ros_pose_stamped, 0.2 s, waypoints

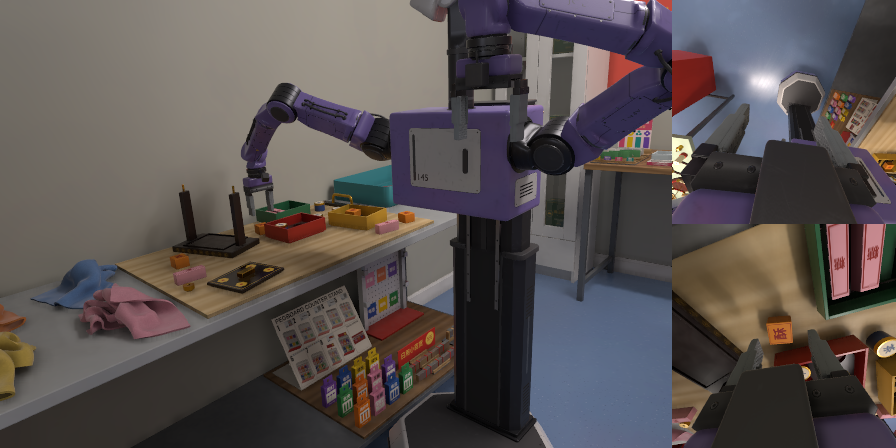R 160 -752 95, -1 -1 -100, -100 9 0, 66. L 350 240 409, 0 0 -100, 0 -100 0, 94. Base. Camera 1107 664 510, -65 -71 -28, -72 69 -8
right_pose: {position: {x: 0.1596, y: -0.7518, z: 0.0954}, orientation: {x: 0.674, y: -0.739, z: 0.000, w: 0.004}}
right_gripper: {position: 0.0659}
left_pose: {position: {x: 0.3503, y: 0.2398, z: 0.4092}, orientation: {x: -1.000, y: 0.000, z: 0.000, w: 0.000}}
left_gripper: {position: 0.0940}
base: {forward: 0.0000, left: 0.0000, turn_left: 0.000}

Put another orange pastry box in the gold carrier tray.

right_pose: {position: {x: 0.1694, y: -0.7474, z: 0.0954}, orientation: {x: 0.627, y: -0.779, z: 0.002, w: 0.000}}
left_pose: {position: {x: 0.3494, y: 0.2403, z: 0.4089}, orientation: {x: -1.000, y: 0.000, z: 0.000, w: 0.000}}
